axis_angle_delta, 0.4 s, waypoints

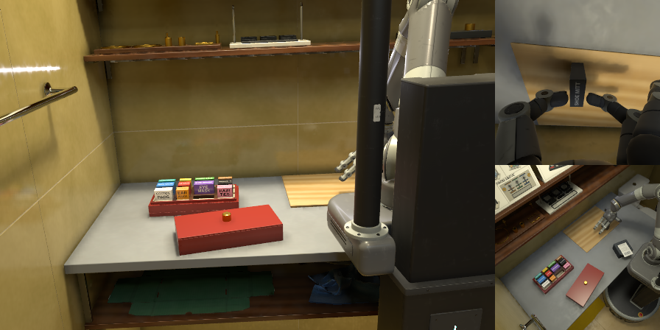R 525 -113 82, 21 1 -98, 6 100 3, 30, tips 0 -28 158, 30 124 157, 0 25 160, -30 125 157. Camera -865 492 606, 95 -11 -31, -13 -99 -4

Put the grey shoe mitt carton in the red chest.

position: 0.0 0.0 -0.2; rotation: -0.28 -0.90 -0.32 0.1; gripper: 1.6; thumb: 0.0 0.6 0.0; index: 0.0 -0.1 0.0; middle: 0.0 -0.9 0.0; ring: 0.0 0.0 0.0
